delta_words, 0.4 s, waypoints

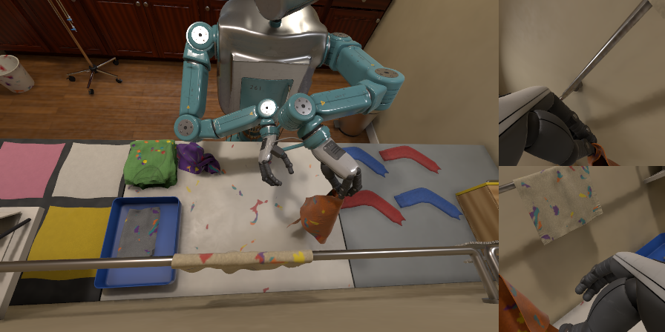R 166 636 288, 64 40 -66, -72 0 -70, 44, tips 15 17 124, 21 77 125, 4 77 125. L 266 482 179, 40 81 -42, -56 58 58, 0, tips 12 -41 124, 21 -46 124, 6 -49 126. Base. Camera 905, 8 89 45, 100 -9 0

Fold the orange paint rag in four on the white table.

R open 1t500500500i500500500m500500500 L left 1 tipaway 0t507467482i497521488m499512493 B500499500
